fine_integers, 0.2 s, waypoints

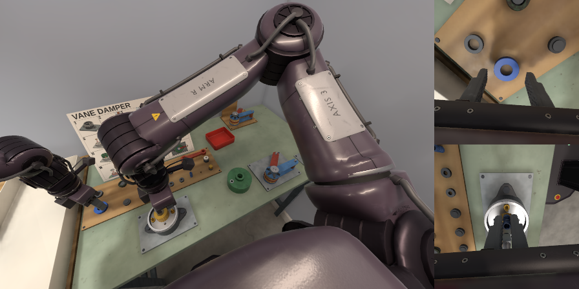R 351 23 131, 0 0 -100, -100 -10 0, 11. L 503 272 44, 0 -1 -100, -70 -72 0, 57. Base. Camera 128 -33 571, 62 -30 -72, -44 -90 0
35081,2288,13105,23226,-21108,-36,1114,50319,27172,4386,29049,-11825,8,5702,0,0,0

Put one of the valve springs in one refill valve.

35102,2211,11239,23238,-21123,-42,0,50333,27165,4379,29051,-11825,2,5702,7,-9,-1
